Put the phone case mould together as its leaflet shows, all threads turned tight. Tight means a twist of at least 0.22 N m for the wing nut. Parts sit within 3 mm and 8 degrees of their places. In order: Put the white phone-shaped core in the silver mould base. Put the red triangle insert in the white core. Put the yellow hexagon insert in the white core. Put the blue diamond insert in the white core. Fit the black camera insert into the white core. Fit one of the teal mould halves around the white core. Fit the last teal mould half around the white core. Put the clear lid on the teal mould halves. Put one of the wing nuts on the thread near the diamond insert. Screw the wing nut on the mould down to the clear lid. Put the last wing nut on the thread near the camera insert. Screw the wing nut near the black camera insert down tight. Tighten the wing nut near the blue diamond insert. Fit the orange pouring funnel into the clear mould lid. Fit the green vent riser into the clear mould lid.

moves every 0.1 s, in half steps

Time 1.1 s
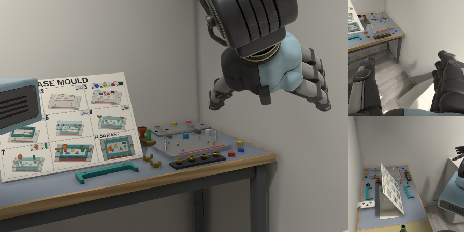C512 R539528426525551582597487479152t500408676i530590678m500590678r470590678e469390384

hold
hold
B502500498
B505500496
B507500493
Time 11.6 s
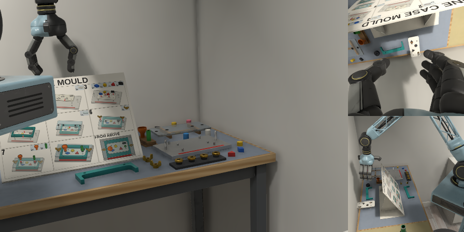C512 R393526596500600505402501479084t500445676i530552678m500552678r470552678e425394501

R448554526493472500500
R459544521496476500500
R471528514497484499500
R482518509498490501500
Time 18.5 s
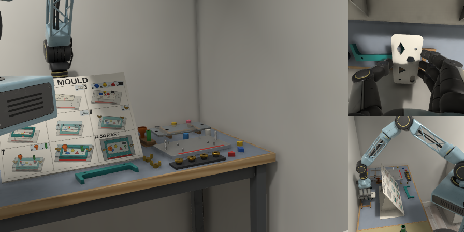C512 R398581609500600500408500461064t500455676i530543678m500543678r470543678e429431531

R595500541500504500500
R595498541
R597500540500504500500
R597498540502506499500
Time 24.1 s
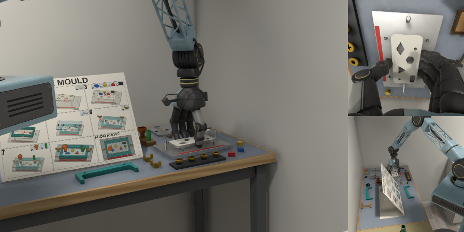C512 R509589583500600501455499589067t500453676i530543678m500543678r470543678e475435511

Rt500500499i500502500m500501500r500502500
Rt500500499m500502500
Rt500496500i500506500m500506500r500506500
R500506500t500494500i500509500m500509500r500509500
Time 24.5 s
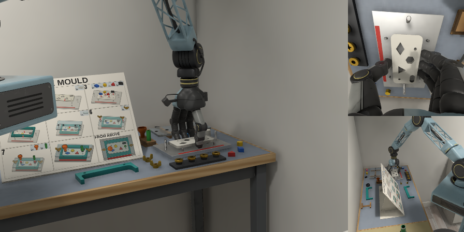C512 R509589582500600501455499589070t500451676i530544678m500545678r470545678e475435511

Ri500510500m500509500r500510500
Rt500497500i500509500m500508500r500508500
Rt500499500
Ri500504501m500504501
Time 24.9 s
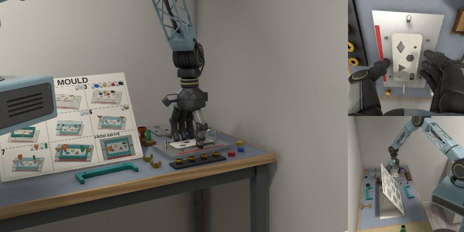C512 R509589583500600501455499589082t500447676i530553677m500553677r470553678e475435511

Ri500502501r500502501
Ri500500501m500500501r500500501
Rt500502500i500499500m500499500
Rt500507500i500496500m500497500r500496500
Rt500511499i500494500m500494500r500493500
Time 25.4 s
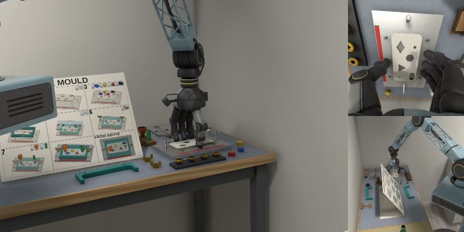C512 R509589583500600501455499589080t500449676i530553678m500552678r470554678e475435511

Rt500511499i500493500m500493500r500493500
Rt500504500r500494500
Rt500494501i500499500m500499500r500498500
Rt500491500i500503500m500503500r500501500
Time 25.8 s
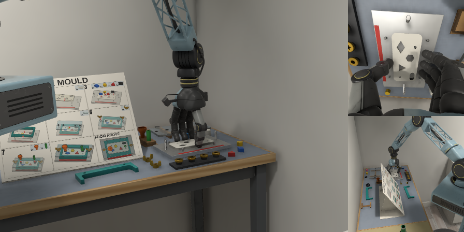C512 R509589583500600501455499589070t500454676i530548678m500548678r470549678e475435511

Rt500490500m500504500r500502500
Rt500492500r500503500
R499504498t500498500i500503500m500504500
R497500499t500501500i500503501
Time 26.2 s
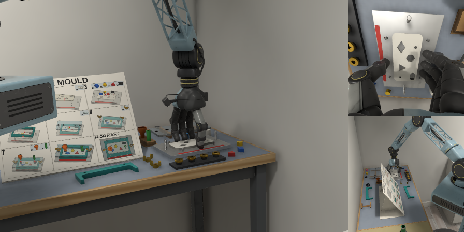C512 R509589582500600501455499589081t500445676i530549678m500550678r470550678e475435511

R497492499t500502500i500503501
R498482501m500501500
R500474500i500499500m500499500r500499500
R500474500
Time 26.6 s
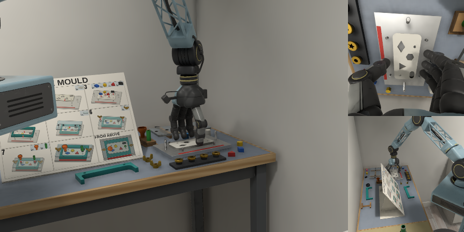C512 R509586583500600500455500589082t500446676i530552678m500552678r470551678e474433510

R500480500
Rm500499500
hold
R500500500
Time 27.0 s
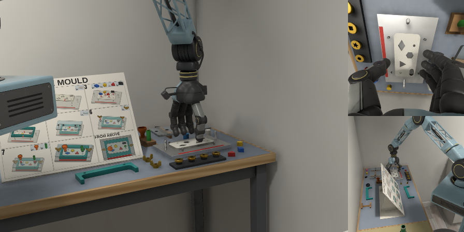C512 R509584583500600500455500589081t500447676i530551678m500551678r470551678e474431510

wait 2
Rt500499501i500503500m500501501r500504501
Rt500489504i500516500m500511503r500517501
Rt500478504i500547495m500525503r500547495
Rt500466500i500564482m500528501r500560485
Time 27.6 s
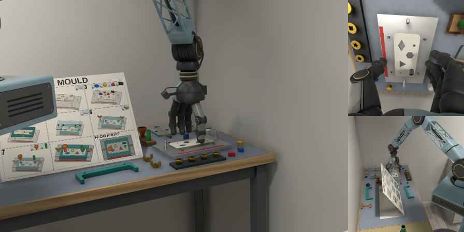C512 R509584583500600500455500589114t500432680i530583678m500569681r470583678e474431510

Ri500547484m500527497r500552479
Rt500482497i500527484r500527484
Rt500492498i500512491r500513490
Rt500495498m500503499
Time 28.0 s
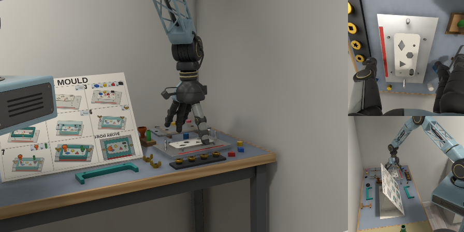C512 R509584583500600500455500589152t500409677i530623659m500589678r470623658e474431510

Rt500498499
R500498500t500502499m500497500
R500492500t500506499m500493500
R502486499500498500500t500509499m500490500
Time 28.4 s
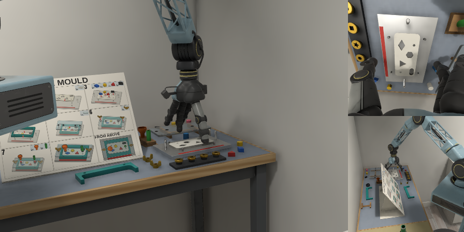C512 R509583583500600500455500589148t500413676i530625657m500584678r470625657e474431509

R507480496500494500500t500510500m500490500
R513480494500488500500t500510500m500490500
R521484491499482503500t500508500m500490500
R528490489499478503500t500507500m500489500
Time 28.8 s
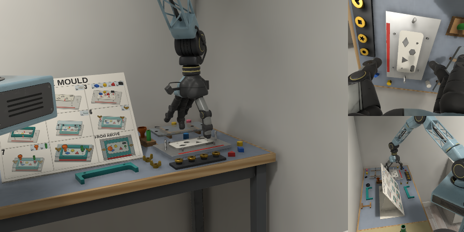C512 R511579582500600500448500586126t500423676i530625657m500573678r470625657e475429507

R535496487499474503500t500506500m500489500
R535498487500470504500t500506500m500489500
R535500487500470504500t500507499m500489499
R536502486502470503500t500508499m500489500
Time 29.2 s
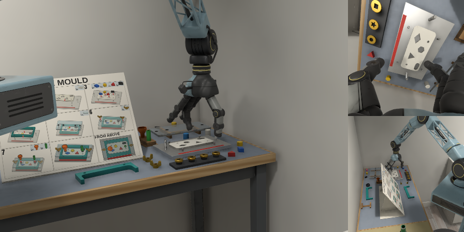C512 R519579579497600500431498572102t500432676i530625657m500557678r470625657e482431502

R534502486501472502500t500508499m500489500
R535498487501470502500t500509500m500489497
R535498487501470502500t500509500m500488492
R536500486500470504500t500510500m500489487
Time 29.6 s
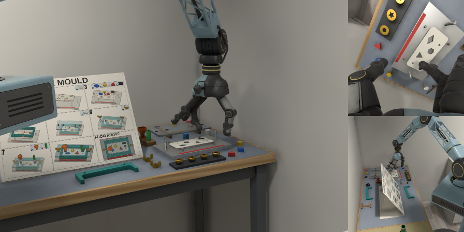C512 R526579576496600500417496555078t500441676i530625657m500542673r470625657e489434497

R535502487502472503500t500510500m500490486
R535500487502472503500t500509499m500490490
R535500485501472502500t500510495m500490495
R536500486501470502500t500510489m500490498
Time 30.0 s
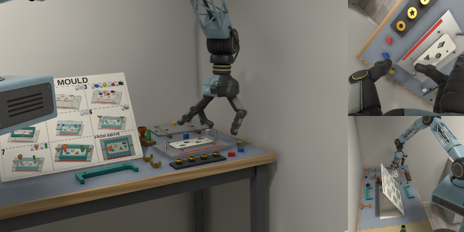C512 R533579573494600500407494537053t500453673i530625657m500529660r470625657e495438493

R535502487502470503500t500511485m500494499
R535500487502470503500t500510487m500495500
R534500486502472503500t500510492
R535500487502472503500t500508496
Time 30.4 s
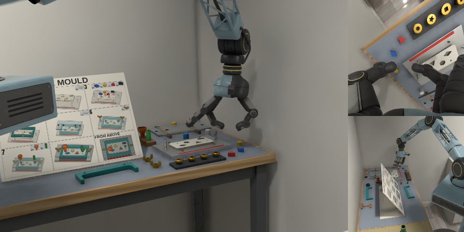C512 R540579571491600500402491517033t500467658i530625657m500523660r470625657e500442488

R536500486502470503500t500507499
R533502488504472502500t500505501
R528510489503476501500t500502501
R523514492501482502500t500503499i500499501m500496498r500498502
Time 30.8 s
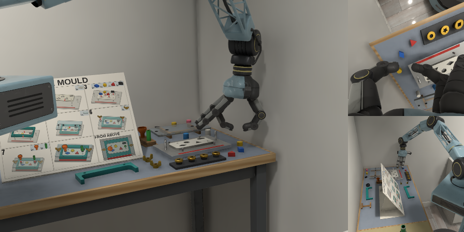C512 R546580569490599500401490500028t500472658i530625657m500523660r470625657e505447485

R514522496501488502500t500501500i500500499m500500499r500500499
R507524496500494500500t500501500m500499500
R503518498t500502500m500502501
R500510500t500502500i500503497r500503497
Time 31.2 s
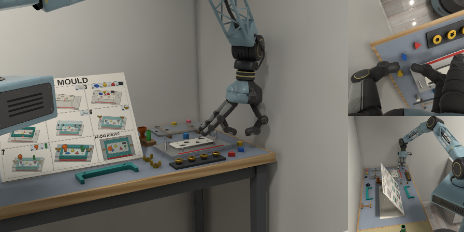C512 R548584568490599499401490494025t500473658i530620661m500522660r470620661e506451485

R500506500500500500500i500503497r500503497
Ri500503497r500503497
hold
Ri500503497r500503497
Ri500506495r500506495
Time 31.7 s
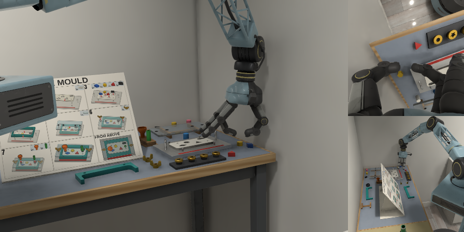C512 R548584568489599499401489494025t500474658i530618662m500523660r470618662e506451485

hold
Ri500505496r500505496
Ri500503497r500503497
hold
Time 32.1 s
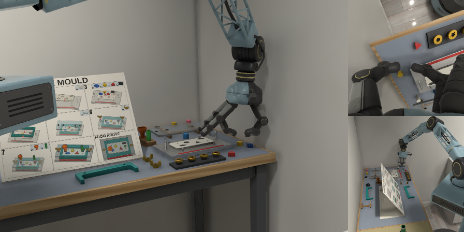C512 R548584568489599499401489494025t500474658i530623658m500523660r470623658e506451485

hold
R496498500500506500500t500498500m500502500
R492496503501516497500
R486490504500530496500
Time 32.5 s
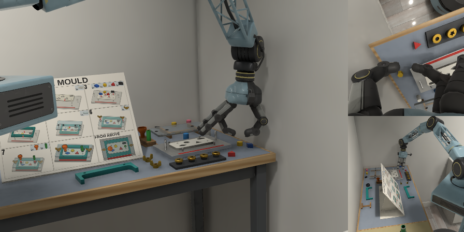C512 R548584568490599500401490499027t500473658i530625657m500524660r470625657e506450485

R478486507500544493500
R472484508500558493500
R469484508502566492500
R469482508502568492500
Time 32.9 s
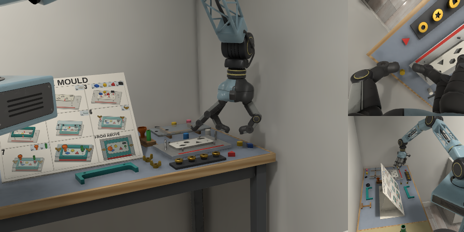C512 R543582570495600503407495536029t500473658i530625657m500525660r470625657e500441488

R469482508505568492500
R469482511506570494500
R469482508506570494500
R471484507507568496500
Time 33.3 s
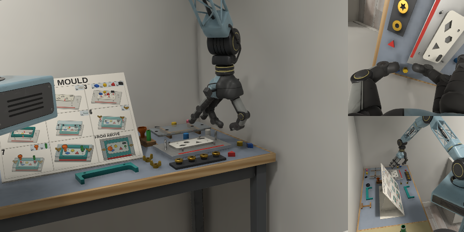C512 R537578571502600507434496575029t500473658i530625657m500525660r470625657e490431494

R474486505508568495500
R483492499509568496500
R488494496511568495500
R491498494512568497500
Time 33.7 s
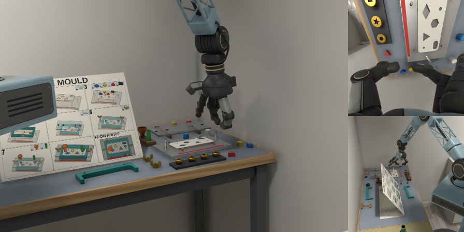C512 R533576572509599511477492597029t500473658i530625657m500525660r470625657e479424499

R493498493513568499500
R493500493514568500500
R496500493516568499500
R493500493516568499500
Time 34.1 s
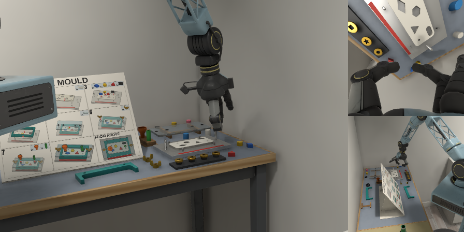C512 R532576570515598514519483597029t500473658i530625657m500525660r470625657e471420504

R493500493516566499500
R493500493519566500500
R495500492520566501500
R496500491521566503500
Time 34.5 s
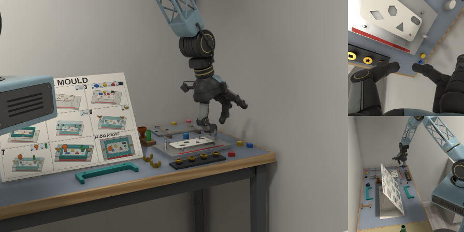C512 R531576569523596518565471570029t500473658i530625657m500525660r470625657e463418508

R498502489521564503500
R503506486524564504500
R508508483525564503500
R515512479527564504500
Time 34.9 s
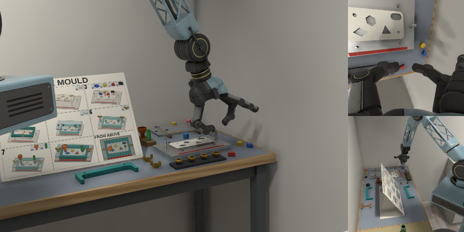C512 R531577567528593521587465534029t500473658i530625657m500525660r470625657e459418510

R516514478528562506500
R520516475529562508500
R522516474529562508500
R522516474529562508500
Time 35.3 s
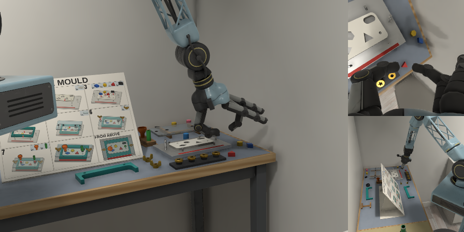C512 R535580562535590525594468486029t500473658i530625657m500525660r470625657e465418507

R518516476530560507500
R518514479530554507500
R516512480526546507500
R513508487520532506500
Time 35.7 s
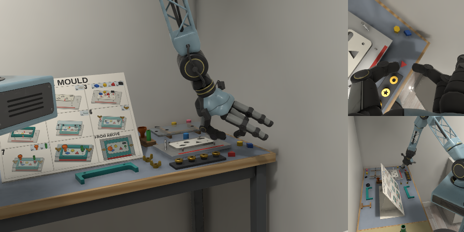C512 R539583557541587528579481441029t500473658i530625657m500525660r470625657e476420498

R505506492512520504500
R504502495506510501500
hold
R500500500
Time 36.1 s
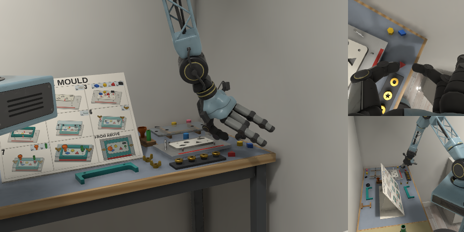C512 R540584556543586529573486433029t500473658i530625657m500525660r470625657e481420494

hold
hold
hold
hold
R500508500499500503500
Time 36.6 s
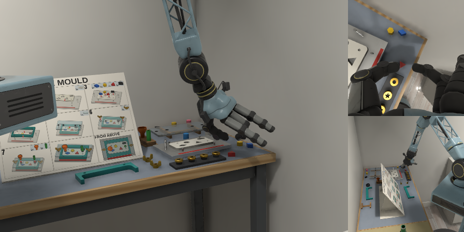C512 R540584556543586529573486433029t500473658i530625657m500525660r470625657e481420494

R500516500497500507500
R500532500491498513500
R499540503488498515500
R498542504490498514500
